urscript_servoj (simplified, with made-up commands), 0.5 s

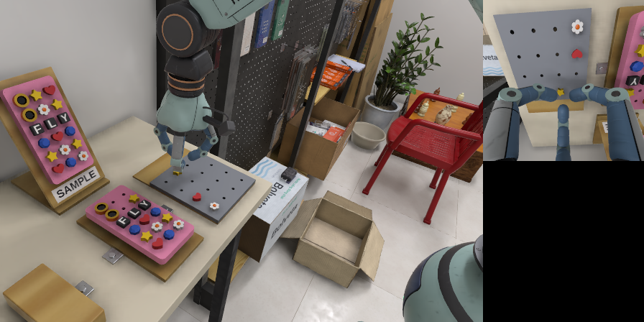R joints -25 37 89 -4 47 -46, 487 241 57, -1 1 -100, 28 96 0, 21, tips 0 -19 132, 16 9 132, -16 9 132. Torso joints 277. Base. Camera 71 549 464, 52 -60 -60, -67 -73 15
servoj([-0.4431, 0.6462, 1.5508, -0.0667, 0.8269, -0.8021])
rq_move(218)
set_thumb([0.000, -0.019, 0.132])
set_index([0.016, 0.009, 0.132])
set_middle([-0.016, 0.009, 0.132])
set_torso([0.277])
set_base([0.000, 0.000, 0.0000])

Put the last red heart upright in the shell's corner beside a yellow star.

servoj([-0.5021, 0.5925, 1.7744, -0.0944, 0.6621, -0.7768])
rq_move(215)
set_base([0.000, 0.000, 0.0001])
